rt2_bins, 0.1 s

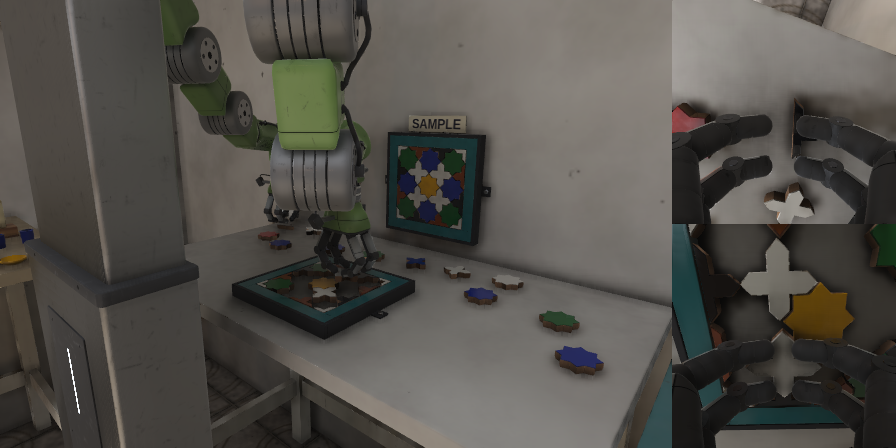R 308 -35 43, 0 0 -100, 0 100 0, 12, tips 18 -14 130, 18 14 130, -18 14 130, -18 -14 130. L 541 428 25, 0 0 -100, 96 28 0, 17, tips 18 16 131, 18 -17 131, -18 -17 131, -18 16 131. Base. Camera -309 -590 362, 70 66 -25, 68 -73 -1

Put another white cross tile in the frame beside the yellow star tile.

0 128 128 128 128 128 128 255 128 128 128 128 128 128 128 128 128 128 128 128 128 128 128 128 128 128 221 128 128 128 128 128 128 128 128 128 128 128 128 128 128 128
